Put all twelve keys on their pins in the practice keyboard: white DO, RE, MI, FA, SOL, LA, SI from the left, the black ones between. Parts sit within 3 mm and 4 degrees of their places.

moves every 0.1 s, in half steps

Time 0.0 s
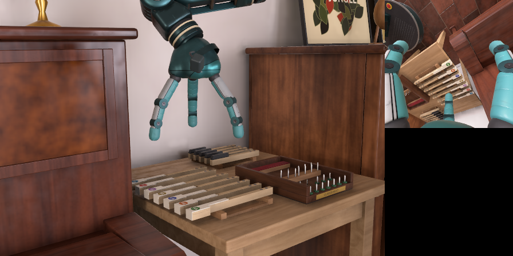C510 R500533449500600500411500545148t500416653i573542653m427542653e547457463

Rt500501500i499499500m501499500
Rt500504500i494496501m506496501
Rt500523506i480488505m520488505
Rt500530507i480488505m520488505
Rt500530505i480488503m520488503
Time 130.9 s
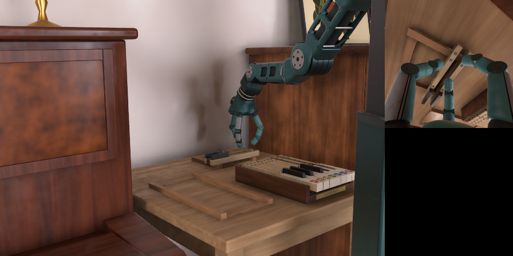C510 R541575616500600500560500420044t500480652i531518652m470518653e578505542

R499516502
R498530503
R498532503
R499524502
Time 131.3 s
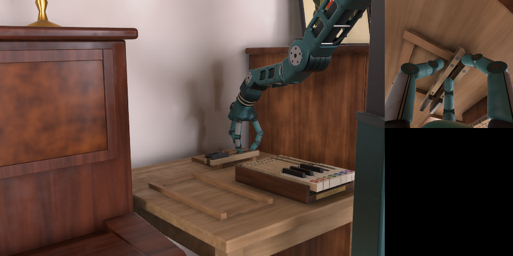C510 R541581616500600500560500420044t500480652i531518652m470518653e577503545

R499518502
R499512502
hold
R500502500
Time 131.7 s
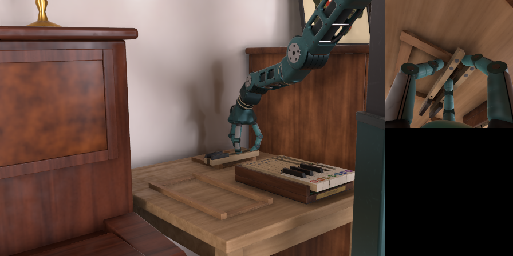C510 R541583617500600500560500420043t500480652i531518652m470517653e576501546

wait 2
Rt500505501i496497501m505497500
hold
Rt500505500i495497500m505497499
Rt500507499i496497500m504498500
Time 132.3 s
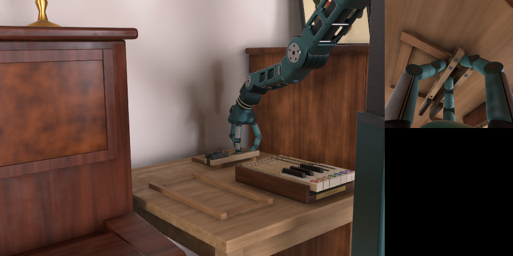C510 R541583617500600500560500420034t500485653i527515653m474515653e576501546

Rt500508498
Rt500508498i498499500
Rt500509497i498499499m502499499
Ri497498498m504498498
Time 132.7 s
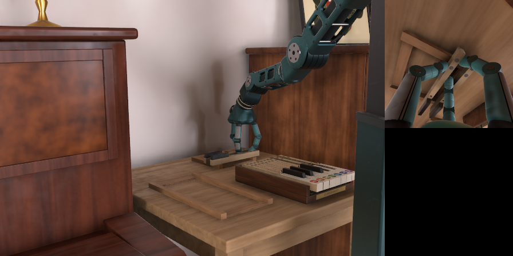C510 R541583617500600500560500420029t500490653i525514653m475514653e576501546

Rt500509497i496498498m505497498
Rt500510496i495497498m506497498
Rt500511495i494497498m506496498
Rt500513493i493496498m507496498
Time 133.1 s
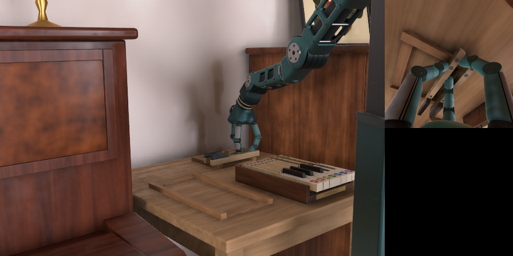C510 R541583617500600500560500420028t500490653i525514652m476514653e576501546

hold
R500490500e501490498
R500474500e501476498
R500462500e501464498
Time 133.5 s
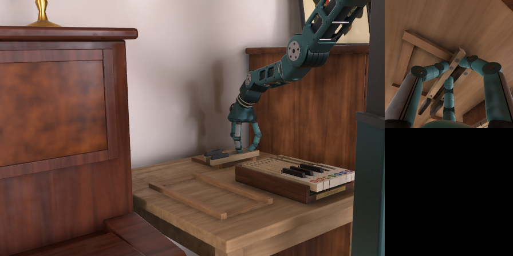C510 R541580617500600500560500420027t500491653i524514653m476514653e576499546

R501466498e500462500
R501478498e500474500
hold
hold
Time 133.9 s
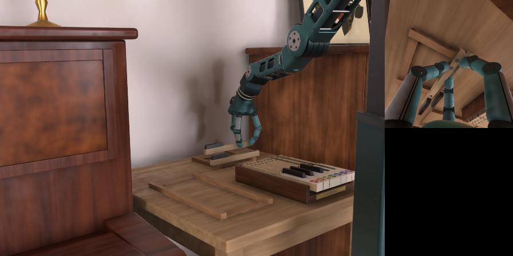C510 R541575617500600500560500420027t500491653i524514653m476514653e576493546

hold
hold
hold
R500490500
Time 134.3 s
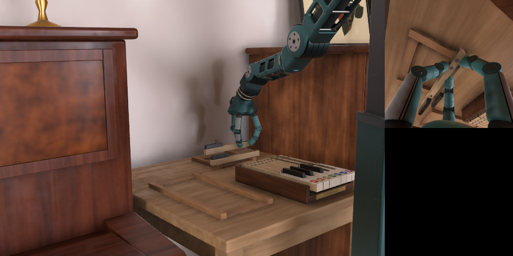C510 R541575617500600500560500420027t500491653i524514653m476514653e576493546

R502482497500498500500
R509472482495488496500
R522468463491474493500
R535472441487452490500
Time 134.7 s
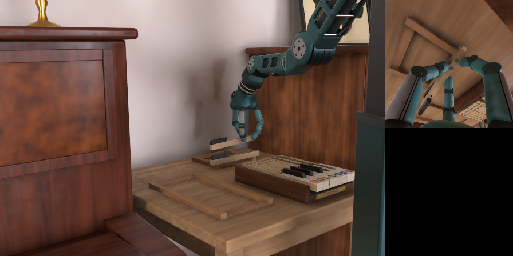C510 R544569611504600496570495429027t500491653i524514653m476514653e579498542

R545480421486434492500
R550486412489420494500
R551490407492414497500
R551494407496410502500
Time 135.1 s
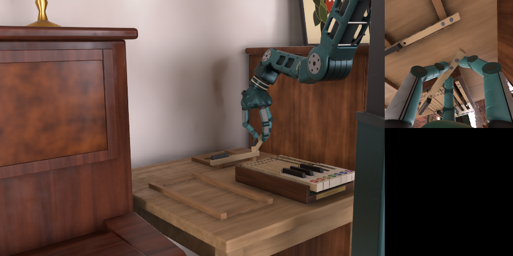C510 R554566592511599495597489480027t500491653i524514653m476514653e586508531

R551496407499408507500
R554496407501410511500
R552498409500416516500
R545506418499430514500
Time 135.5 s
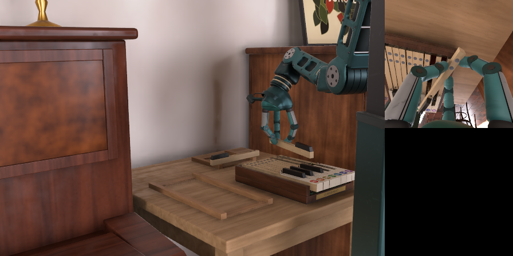C510 R564565573502600503591497542027t500491653i524514653m476514653e594515516

R535514433498446512500
R522518459495468506500
R511516480496484502500
R501510496
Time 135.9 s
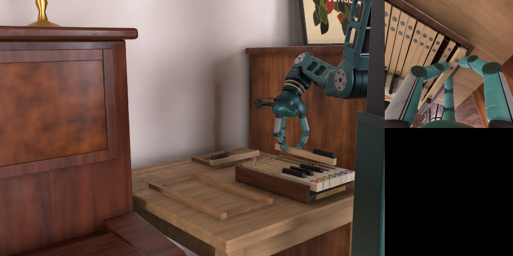C510 R568569565497600502580501560027t500491653i524514653m476514653e597517510

hold
R500500500
R501500498498500499500
hold
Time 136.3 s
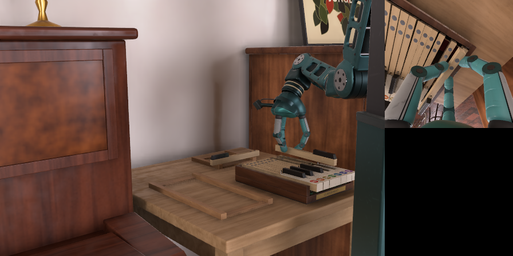C510 R567569565498600501580501560027t500491653i524514653m476514653e597517510

hold
R500502503
R502506501
R500510500501500498500
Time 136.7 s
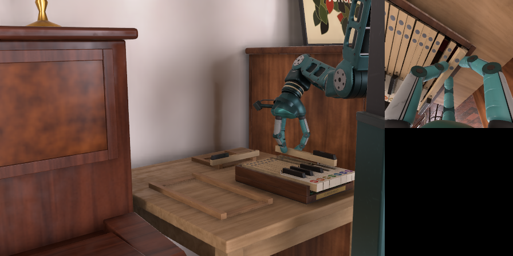C510 R568570565498600501580501560027t500491653i524514653m476514653e597517511

R500510497
R500512500502500501500
R500512500
R501512498503500502500
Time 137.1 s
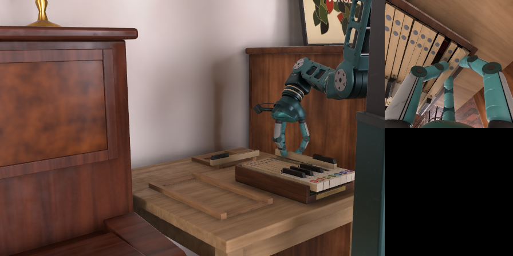C510 R567573565498600502580501560027t500491653i524514653m476514653e597517510

R501510498505500504500
hold
R500502500502500501500
R500500500
